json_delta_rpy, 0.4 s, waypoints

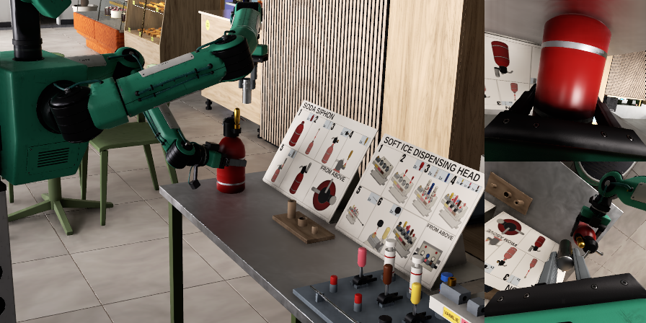R 681 -118 1162, -1 -1 -100, -54 84 0, 26. L 696 -29 901, 97 3 -26, -3 100 0, 89. Base. Camera -663 -1929 1624, 56 77 -30, 81 -59 1

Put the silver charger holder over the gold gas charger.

{"right": {"position": {"x": 4.0, "y": 53.7, "z": -0.5}, "rotation": {"roll": 0.4, "pitch": -0.5, "yaw": 9.0}, "grip": 0.00}, "left": {"position": {"x": 0.0, "y": 0.9, "z": 0.1}, "rotation": {"roll": -0.2, "pitch": 0.0, "yaw": 0.0}, "grip": 0.72}, "base": {"forward": 0.1, "left": -0.1, "turn_left": 0.0}}
